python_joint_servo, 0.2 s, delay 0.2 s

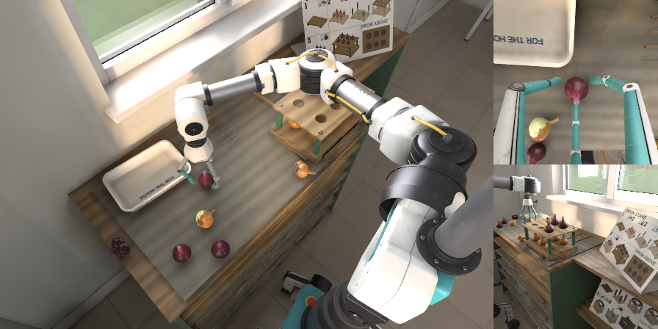R joints 82 31 -89 80 -98 85 2, 577 -82 42, -1 0 -100, -68 -73 0, 64, tips 0 -39 200, 33 19 200, -33 19 200. Torso joints 363. Base. Camera 136 308 969, 32 -46 -83, -83 -56 -1
arm.servo_j([1.432, 0.536, -1.556, 1.398, -1.703, 1.477, 0.043])
arm.gripper.move(0.064)
arm.move_thumb(0.000, -0.039, 0.200)
arm.move_index(0.033, 0.019, 0.200)
arm.move_middle(-0.033, 0.019, 0.200)
torso.move(0.363)
base.move(0.000, 0.000, 0.000)

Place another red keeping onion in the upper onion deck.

arm.servo_j([1.426, 0.535, -1.558, 1.395, -1.708, 1.468, 0.041])
arm.move_thumb(0.000, -0.036, 0.200)
arm.move_index(0.032, 0.019, 0.199)
arm.move_middle(-0.032, 0.019, 0.199)
